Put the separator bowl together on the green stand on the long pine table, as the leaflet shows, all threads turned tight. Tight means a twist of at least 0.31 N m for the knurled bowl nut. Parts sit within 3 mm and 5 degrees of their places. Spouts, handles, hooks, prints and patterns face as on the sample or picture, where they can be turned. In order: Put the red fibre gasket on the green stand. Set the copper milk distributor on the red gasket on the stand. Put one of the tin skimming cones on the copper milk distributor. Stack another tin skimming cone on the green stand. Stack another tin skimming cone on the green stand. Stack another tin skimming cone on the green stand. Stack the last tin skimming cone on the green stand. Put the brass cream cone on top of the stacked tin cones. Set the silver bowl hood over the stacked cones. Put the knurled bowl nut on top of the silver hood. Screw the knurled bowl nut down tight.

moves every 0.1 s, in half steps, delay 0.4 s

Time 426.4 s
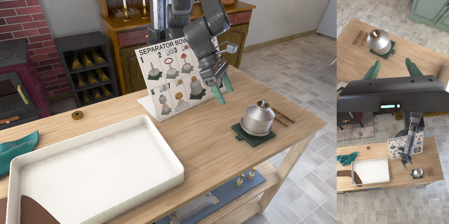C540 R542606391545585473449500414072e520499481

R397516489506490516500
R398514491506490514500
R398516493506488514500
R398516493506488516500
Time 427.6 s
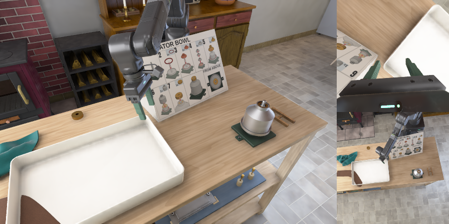C540 R474618388520598495473500404072e494515468

R401512538501488511500
R401514538501490511500
R402514536502490509500
R402512536502488509500
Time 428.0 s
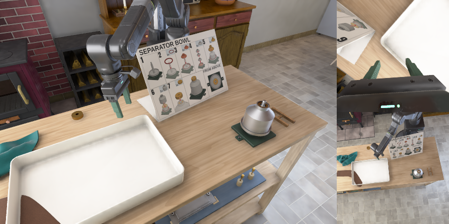C540 R452621396512599498481500402072e484517468

R400512538502488509500
R401514538500490506500
R406514535500490506500
R411514533501488504500
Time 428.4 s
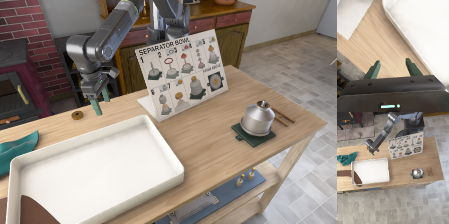C540 R430624403505600499489500401072e474521470

R427520529499490504500
R443524523499494504500
R465524515499496502500
R481522509
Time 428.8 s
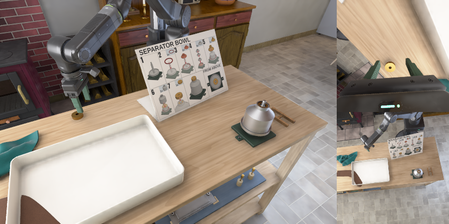C540 R409628411501600501498501400072e463526472

R493516504
R499508502
R503504503
R503502503
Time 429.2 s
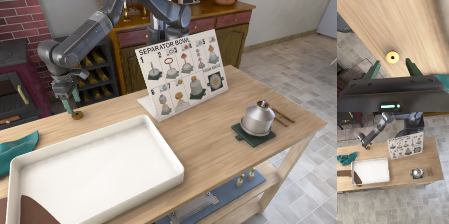C540 R399634414500600500501500400072e457531472

hold
hold
hold
hold
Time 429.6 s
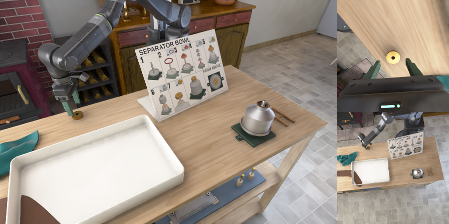C540 R399635414500600500501500400072e457532472

R504498501
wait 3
R501504502
R501514502
R502526501
R504534501
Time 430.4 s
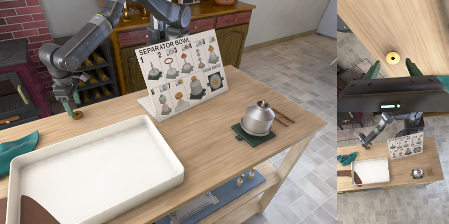C540 R400635414500600500501500400072e457532472

R503532503
R501526502500498500466
R501516502
R501508502
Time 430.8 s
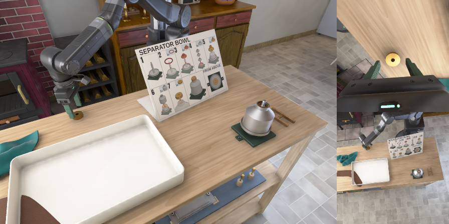C540 R400641414500600500501500400072e457535471

hold
hold
hold
hold
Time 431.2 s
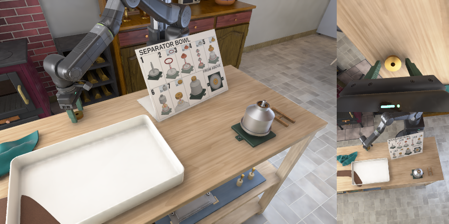C540 R400645414500600500502500400048e456538470

hold
R499490502500498500490
R502482501500496500500
R511470499499490502500
R522464496499484502500
R538458490500476500500
R552458486501472498500
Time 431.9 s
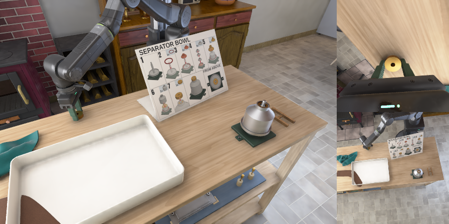C540 R400644414500600500503500400045e456537470

R566464480500470500500
R576470476500468500500
R581470473500466500500
R580472475500466500500
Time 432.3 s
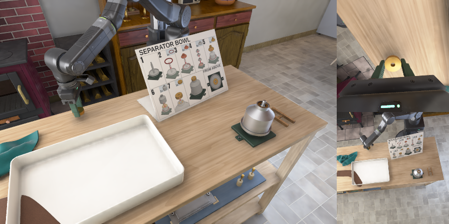C540 R406637412500600500518500402045e462530471

R578472475500466500500
R578470475501466498500
R578470475501466498500
R578472475500466500500
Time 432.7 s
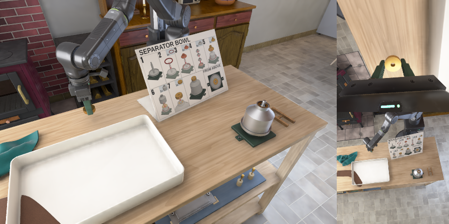C540 R422630406499600500541500409045e472523469

R578470475498466499500
R578470475498466499500
R578472475500466500500
R578472475500466500500
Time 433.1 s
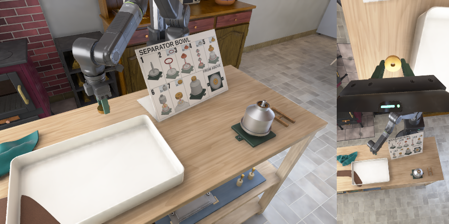C540 R440624400500600501564501423045e483518468

R576472474500466500500
R576470474500466500500
R578472477500466500500
R577472479500466500500
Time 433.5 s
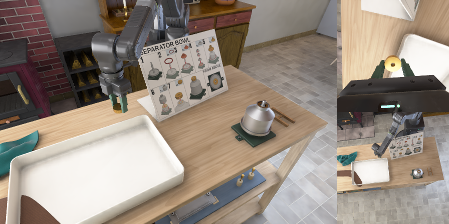C540 R457619394500600500582501442045e492515468

R579476485501466498500
R580478490499466498500
R582482499498466499500
R581486507500466500500
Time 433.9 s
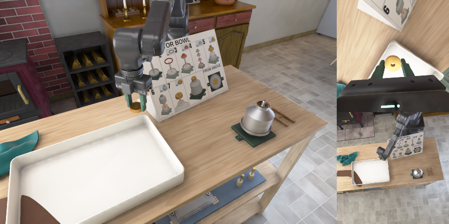C540 R474613388499600500594501466045e502514467

R583488509500466500500
R583488509500466500500
R585488510500466500500
R584490512500466500500
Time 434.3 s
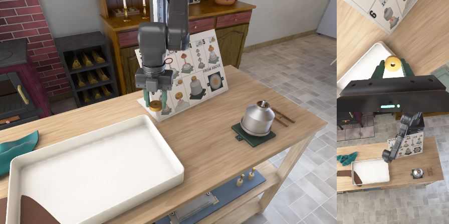C540 R491609386500600500600500491045e511511469

R582488511500466500500
R583486509501466498500
R583488509501466498500
R583488509500466500500
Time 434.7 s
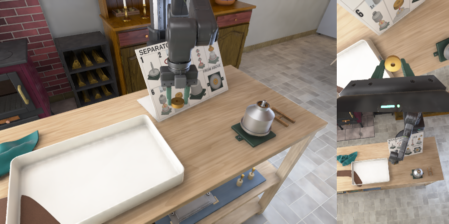C540 R510607387499600500598501518045e520509472

R585488510500466500500
R585488510498466499500
R583488509498466499500
R583488507500466500500
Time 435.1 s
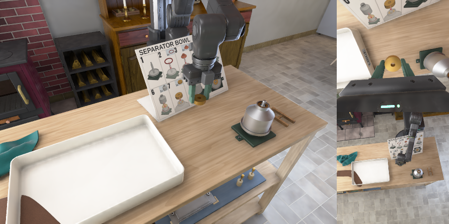C540 R528605389500600500590500543045e528508474

R583490507500466500500
R583490507501466498500
R582490505501468498500
R581494501500468500500
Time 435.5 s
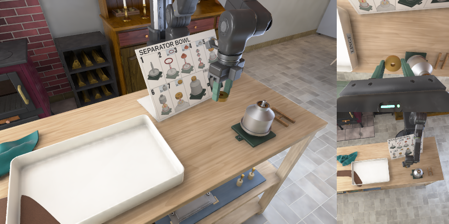C540 R546603391500600500576501565045e537508476

R578500498500468500500
R570502495500470500500
R554506495500478500500
R537508496498484499500
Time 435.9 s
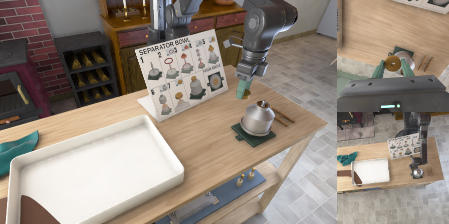C540 R565601391500600500557500582045e546512476

R519508499499490498500
R506504500
R499502502500500500500
R499500502
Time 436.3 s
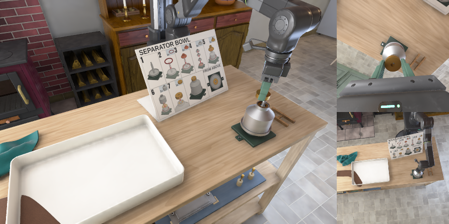C540 R579603390499600500540500592045e553518475

hold
hold
hold
hold
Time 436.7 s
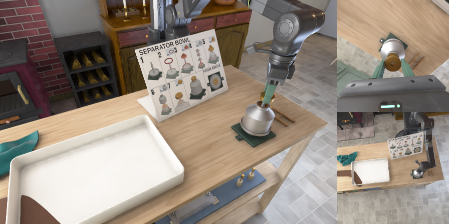C540 R581604389500600500537500593045e553519474

R497498503
R495498503
hold
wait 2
R499500502
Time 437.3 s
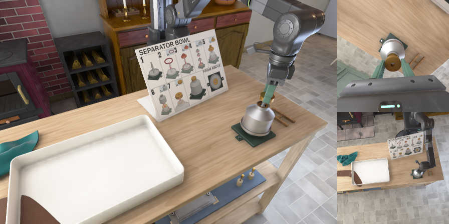C540 R580604389500600500537500593045e553518474

R499502504
R499506504
R499506504
R499508502
R499508502
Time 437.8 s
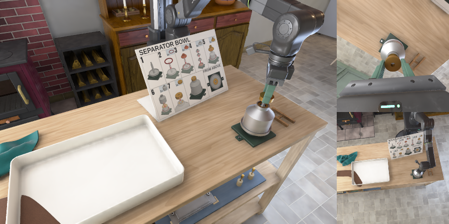C540 R580605390500600500537500593045e553518474

R499508502
R499508502
R499508502
R499508502
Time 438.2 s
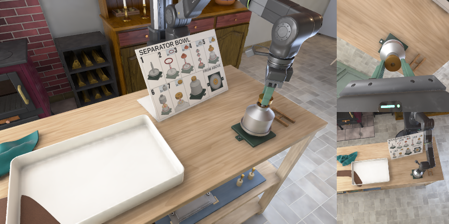C540 R580607390500600500537500593045e553519474

R499498502
hold
hold
hold
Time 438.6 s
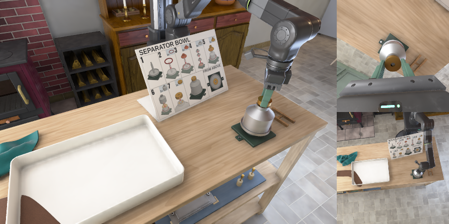C540 R580608390500600500537500593045e554520474

hold
hold
R499498502500516500500
R501498502501534498500
R501500502500550500500
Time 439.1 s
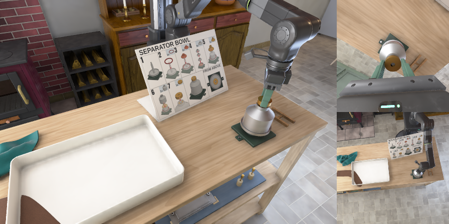C540 R580608390500600500537500593045e554520474

R501500502500566500500
R501500502501588498500
R501500502500604500500
R501500502500608500500
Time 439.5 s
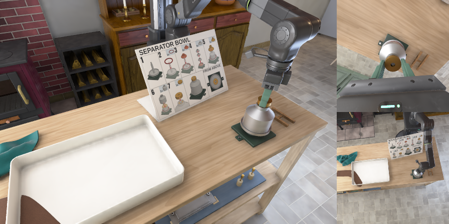C540 R580608390500600500557500582045e554520474

R502500501500610500500
R502500501500610500500
R502498501500610500500
R502498501500610500500
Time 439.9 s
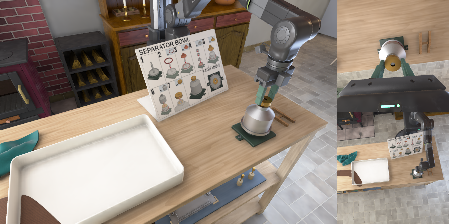C540 R580608390500600500597500523045e554520474

R502498501500610500500
R500498500500610500500
R500498500499610502500
R500498500499610502500
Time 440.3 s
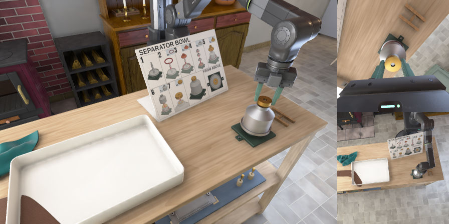C540 R581609390500600501583500444045e554520473

R500498500500610500500
R500498500500610500500
R498500499499608502511
R498500499499594502500
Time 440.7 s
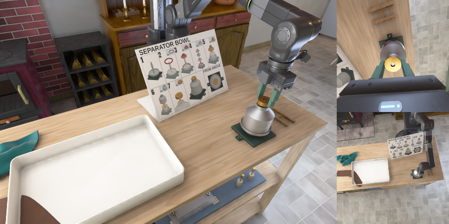C540 R581609390500600500514500401045e554520473

R498500499500574500500
R499500502500542500500
R499498502499514502500
hold
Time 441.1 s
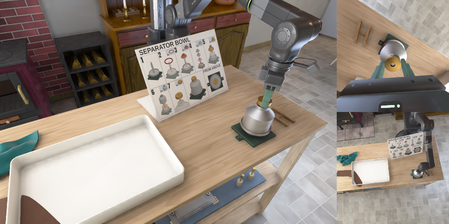C540 R581609389500600500440500420045e554521473

hold
hold
hold
R497498503500478500500
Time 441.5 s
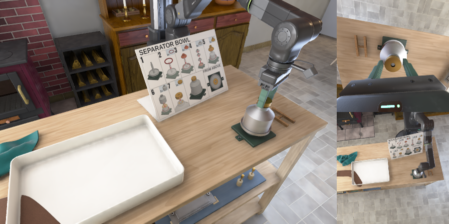C540 R581609389500600500426500433056e554521473

R496498505500454500500
R497498503500426500500
R499498502500402500500
R499498502501392498500
R499498502501392498500
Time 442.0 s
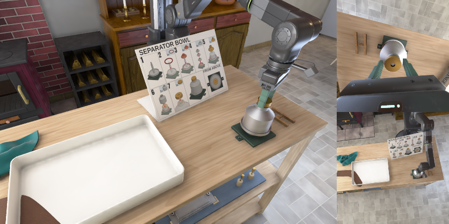C540 R581609390500600500445500417056e554520473

R499498502500392500500
R499498502500390500500
R499498502500390500500
R498498501501392498500
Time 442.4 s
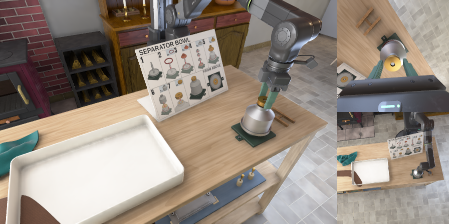C540 R581609389500600501512501401056e554520473

R499498504501392498500
R499498502500390500500
R499498502498390499500
R499498502500390500500
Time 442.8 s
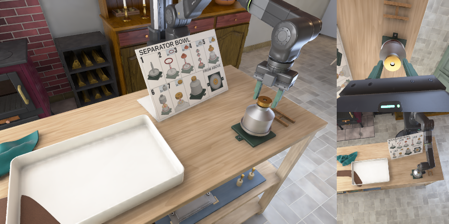C540 R581609389500600501581500442056e554520473

R499498504500392500500
R499498502500392500500
R499498502500390500500
R499498502500390500500
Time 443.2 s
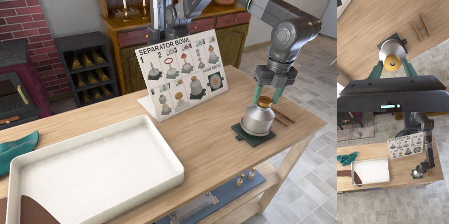C540 R581609389500600500598500521056e554520473

R499498502500392500500
R498498501500392500500
R498500501500390500500
R499498502500390500500
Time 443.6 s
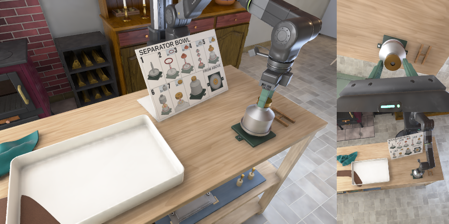C540 R581609390500600500550500586056e554520473

R499498502501390498500
R499498502501392498500
R499498502498392499500
R499498502498390499500
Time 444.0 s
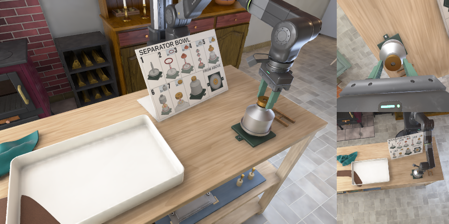C540 R581609389500600500470500595056e554520473

R499498504500390500500
R499498502500396500482
R499498502500416500500
R499498502500440500500
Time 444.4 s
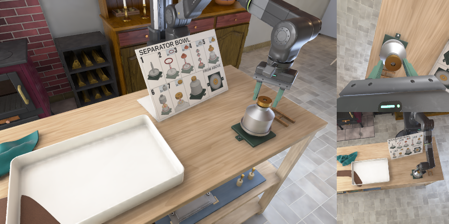C540 R581609389500600500405500533056e554520473

R499500502500468500500
hold
hold
hold
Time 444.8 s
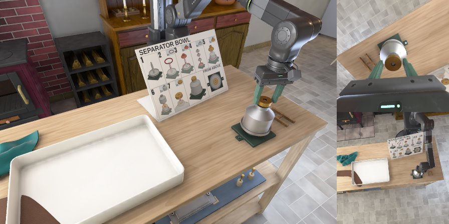C540 R580609390500600500402500480045e554520473

R499498502500500500490
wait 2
R499500502500522500500
R499500502500548500500
R499500502500576500500
R499500502500598500500
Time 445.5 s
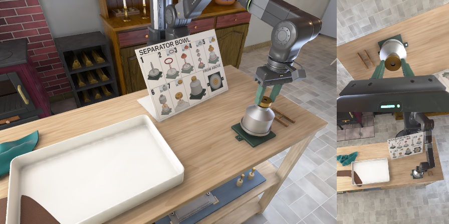C540 R581609390500600500403500475045e554520473

R499500502500606500500
R499500502500608500500
R499500502500610500500
R499500502500610500500
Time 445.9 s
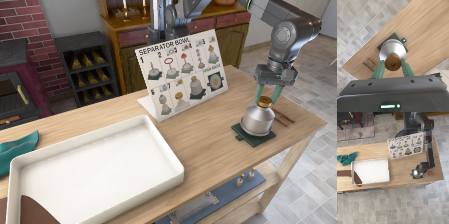C540 R580609390500600500404500529045e554520473

R499500502500610500500
R499500502499610502500
R499500502499608502500
R499500502500608500500
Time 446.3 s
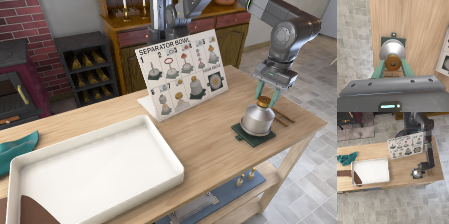C540 R580609390500600500456500590045e554520473

R499500502500610500500
R499500502499610502500
R499500502502610501500
R500500500502610501500
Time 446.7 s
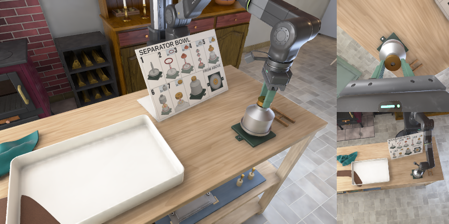C540 R580609390501600500546500589045e554520473

R500500500502610501500
R500500500502608501500
R499500502502608501500
R499500502502610501500
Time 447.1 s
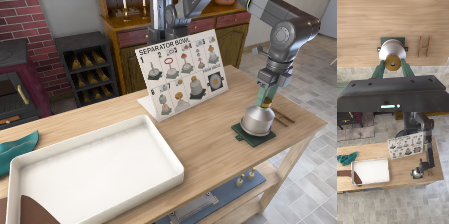C540 R580609390500600500594500535045e554520473

R499498502502610501500
R499498502502610501500
R499498502502610501500
R499498502502610501500
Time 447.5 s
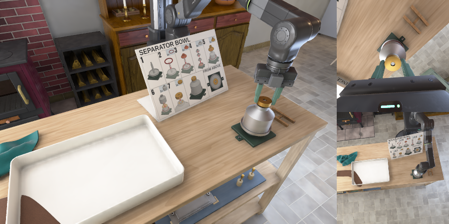C540 R581609390500600500589500455045e554520474

R499498502500608500500
R499498502502608501500
R499498502502610501500
R499498502500606500511
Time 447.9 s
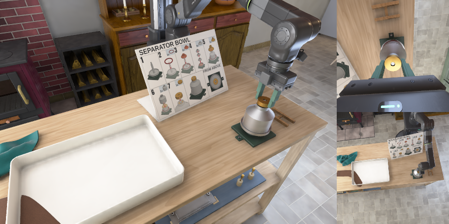C540 R581609390500600500526500404045e554520474

R499498502500586500500
R499498502500560500500
R499498502500532500500
hold
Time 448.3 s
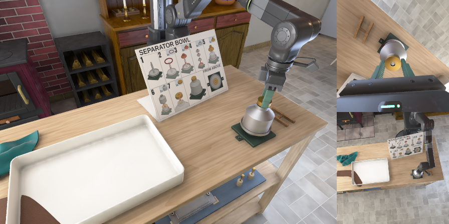C540 R581609390500600500448500415045e554520473

hold
hold
hold
R499500502500478500500
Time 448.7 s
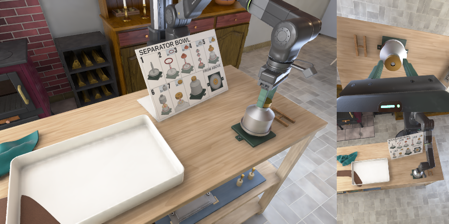C540 R581609389500600500426500433056e554520473

R499500502500452500500
R499498502501424498500
R499498502501402498500
R498498501500392500500
R499498502500390500500
